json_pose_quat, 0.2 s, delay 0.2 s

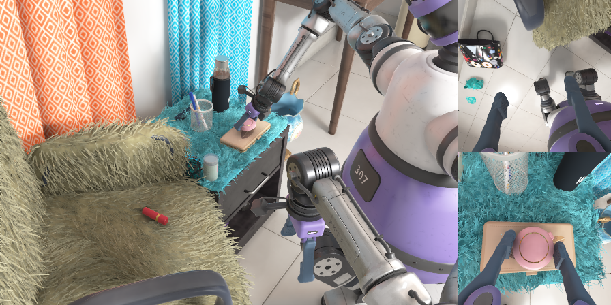R 281 -632 71, 26 -42 -87, -84 -54 1, 68. L 376 177 329, 0 0 -100, 0 -100 0, 100. Camera 649 748 1054, -17 -77 -62, -98 19 4
{"right": {"position": [0.281, -0.632, 0.071], "rotation": [0.127, 0.847, -0.464, 0.226], "gripper": 0.068}, "left": {"position": [0.376, 0.177, 0.329], "rotation": [0.000, -1.000, 0.000, 0.000], "gripper": 0.100}}

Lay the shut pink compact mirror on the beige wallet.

{"right": {"position": [0.281, -0.632, 0.061], "rotation": [0.129, 0.846, -0.464, 0.229], "gripper": 0.058}}
